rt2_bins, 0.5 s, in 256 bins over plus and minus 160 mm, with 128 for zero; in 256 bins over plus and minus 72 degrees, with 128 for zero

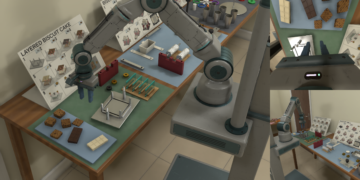R 548 237 926, 0 0 -100, 100 -4 0, 34. Base. Camera -145 1244 1982, 32 -70 -64, -91 -42 1

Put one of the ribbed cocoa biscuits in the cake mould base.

0 143 158 86 128 128 129 139 128 128 128
